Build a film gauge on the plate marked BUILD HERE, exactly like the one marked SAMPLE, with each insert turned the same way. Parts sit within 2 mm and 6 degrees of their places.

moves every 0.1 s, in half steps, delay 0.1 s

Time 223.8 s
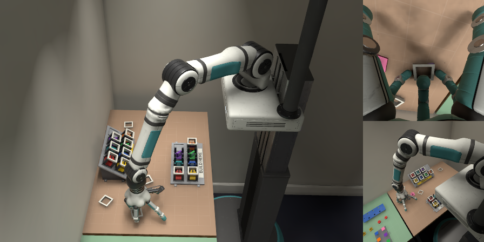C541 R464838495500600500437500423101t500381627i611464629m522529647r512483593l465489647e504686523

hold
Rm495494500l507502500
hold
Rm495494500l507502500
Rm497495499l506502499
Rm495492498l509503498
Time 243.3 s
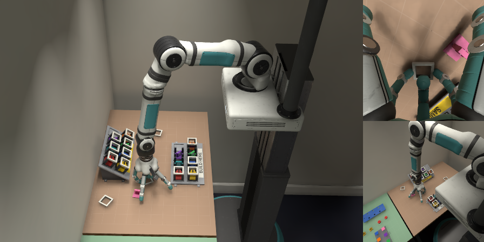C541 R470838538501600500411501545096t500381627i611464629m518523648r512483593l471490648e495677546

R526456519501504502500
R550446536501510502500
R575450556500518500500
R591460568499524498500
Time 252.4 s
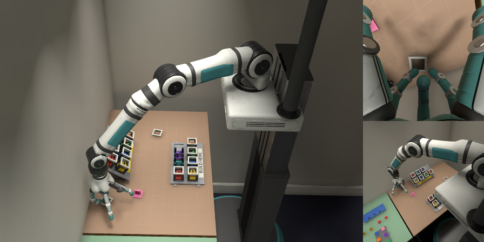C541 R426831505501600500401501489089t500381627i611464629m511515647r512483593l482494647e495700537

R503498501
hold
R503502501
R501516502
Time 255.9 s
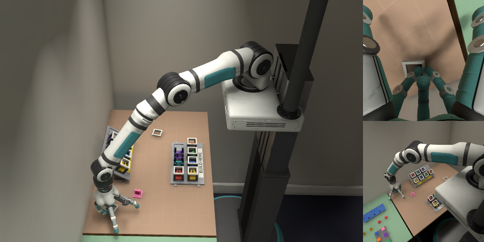C541 R433836493500600500401500489083t500381627i611464629m506507648r512483593l491497648e499705531

hold
hold
hold
hold
R502504504
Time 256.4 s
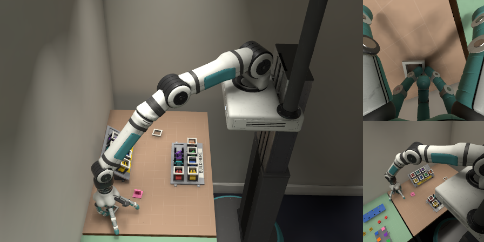C541 R433837493500600500401500489083t500381627i611464629m506507648r512483593l491497648e499706531

R502508504
hold
hold
Rm503505501l494498501
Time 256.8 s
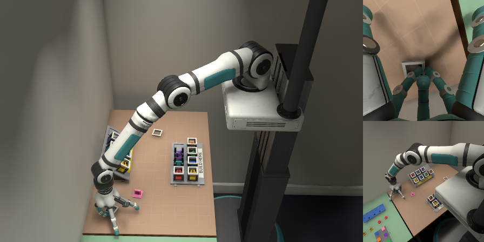C541 R433838493500600500401500489083t500381627i611464629m506507648r512483593l492497648e499707531

hold
Rm504505501
Rm504505500l494498500
Rl494498500
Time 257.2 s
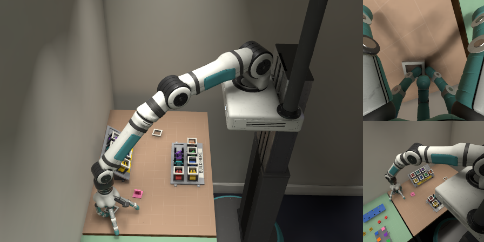C541 R433839493500600500401500489085t500381627i611464629m508509648r512483593l488496648e499707531

Rm504505501l494498500
Rm503504502l498499501
Rm502502502
Rm499498501l502501500
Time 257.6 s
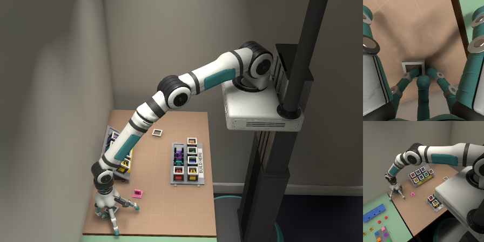C541 R433838493500600500401500489088t500381627i611464629m511513648r512483593l482494648e499707531

Rm497495500l503501500
hold
Rm496495499l501500500
R504496503m498497499
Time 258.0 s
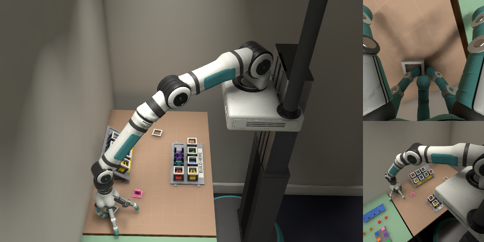C541 R433838493500600500401500489086t500381627i611464629m509510649r512483593l485495648e499707531

R504478503m499500499
R504458503m502504500l499500499
R511456510m503505500l498500499
R517468518m503505500
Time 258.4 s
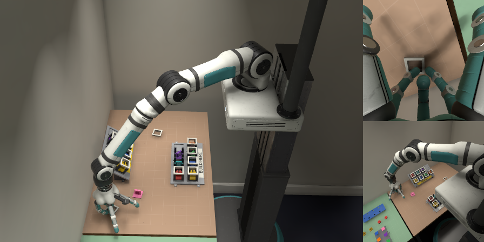C541 R433833493500600500401500489085t500381627i611464629m508510648r512483593l485495648e499702531

R517482518m503505500
R514494516m501503499
R510500511
hold
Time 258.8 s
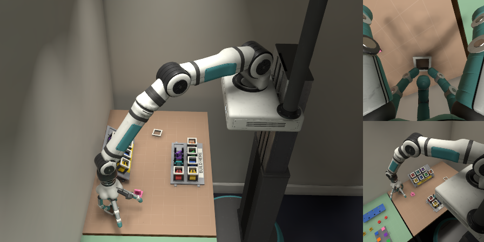C541 R436830497500600500401500489089t500381627i611464629m511514647r512483593l483494647e498694531

hold
Rm504505500l494498500
hold
hold
Rm504505499l494498499
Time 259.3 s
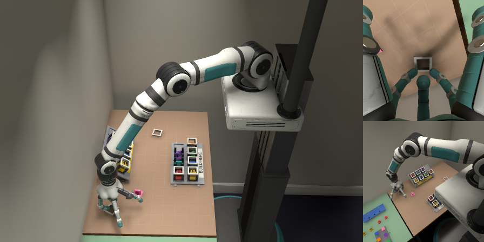C541 R436830497500600500401500489092t500381627i611464629m513518646r512483593l479493647e498694531

Rm504505499l494498499
Rm504505499
Rm505507500l493498500
Rm505507501l492498500
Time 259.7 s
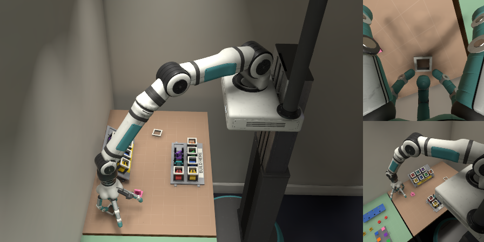C541 R436830497500600500401500489096t500381627i611464629m517523645r512483593l473491646e498694531

hold
Rl495498501
hold
hold
R504516503500496500500
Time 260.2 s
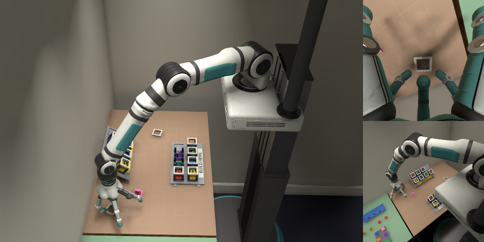C541 R436830497500600500401500489101t500381627i611464629m521529646r512483593l466489646e498694531

R505534502500494500500
R505536502
R502526504
R502514504
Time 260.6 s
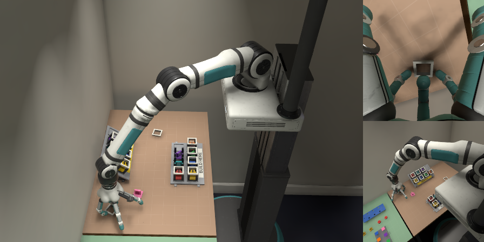C541 R437836497500600500401501487101t500381627i611464629m521529646r512483593l465488647e498700531

hold
hold
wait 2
Rm496495501l507502500
hold
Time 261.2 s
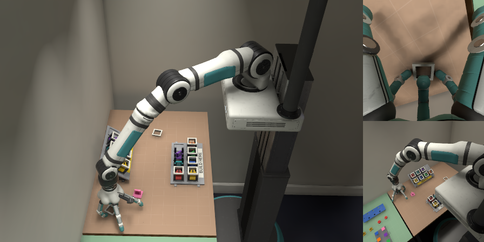C541 R437838497500600500401500487101t500381627i611464629m521529646r512483593l465488647e498702531

Rm496495500l507503500
Rm496495499l506502499
Rm495493499l508503499
Rl508504499
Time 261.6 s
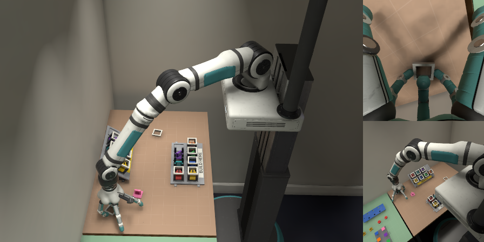C541 R437838497500600500401500487098t500381627i611464629m519525647r512483593l471490647e498702531

Rm494493498l508505498
Rm492492496l510507496
Rm490491495l511508495
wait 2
R504486503
R507474506
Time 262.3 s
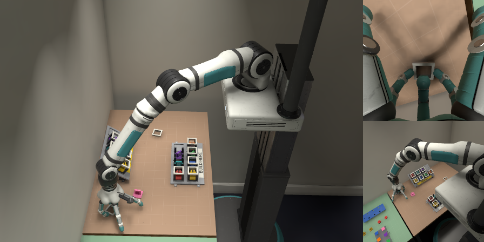C541 R437838497500600500401500487097t500381627i611464629m518524648r512483593l472490648e498701531

R523458525500496500500
R543450549500494500500
R562456572500490500500
R578470587500486500500
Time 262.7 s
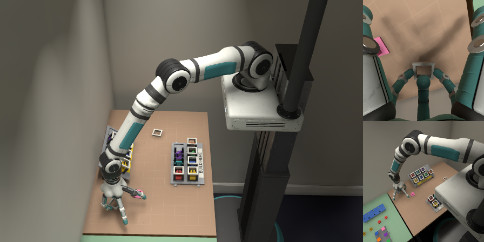C541 R441831502500600500401500484097t500381627i611464629m519524648r512483593l472491648e498688533

R583482594500484500500
R586488594502484499500
R586488594502482499500
R586488594499482498500
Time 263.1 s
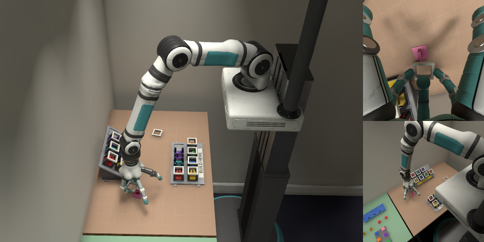C541 R459826522499600500404499473097t500381627i611464629m519524648r512483593l472491648e499671540

R586488594499480498500
R583488594502480499500
R583488594502482499500
R585488593500482500500
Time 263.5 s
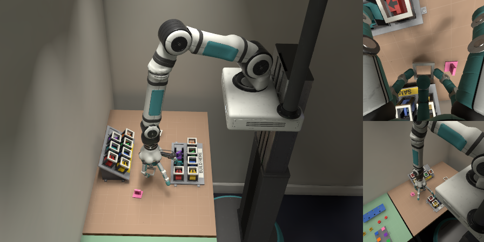C541 R477824543500600500409500459097t500381627i611464629m519524648r512483593l472491648e499662550

R582490590500484500500
R577490585500484500500
R574490583502486499500
R569490578502490499500
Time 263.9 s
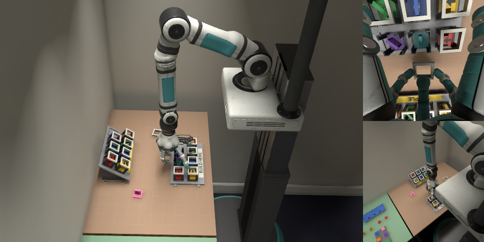C541 R495822563499600499415499447097t500381627i611464629m519524648r512483593l472491648e498657564

R555500561500492500500
R536510540
R519510522502498499500
R508504507
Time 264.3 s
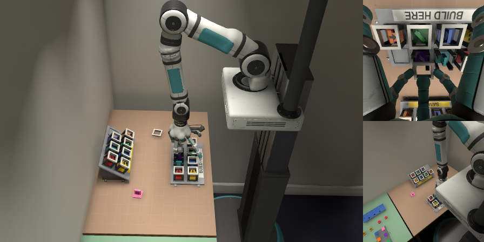C541 R507822576499600499419499442097t500381627i611464629m519524648r512483593l472491648e497658577

hold
hold
R501506502500502500500
R501512502500504500500
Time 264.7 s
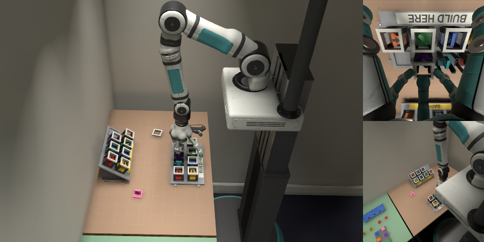C541 R507822577500600500419500441097t500381627i611464629m519524648r512483593l472491648e497659578

R501514502
R503512501
R503510501
R503508501
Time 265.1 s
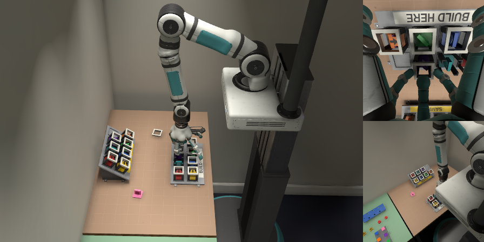C541 R507825577500600500418500443097t500381627i611464629m519524648r512483593l472491648e495662578

R503504501
hold
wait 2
Rm504506500l493498499
Rl495498499
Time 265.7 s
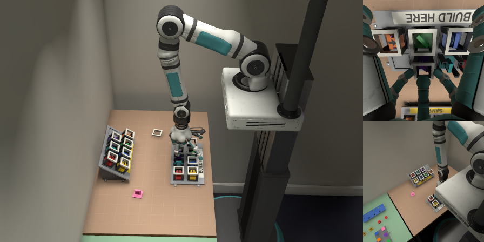C541 R507827577500600500418500443097t500381627i611464629m519524648r512483593l472491648e495663578

Rl495498499
Rm503504500l494498500
Rm500501499l497499500
hold
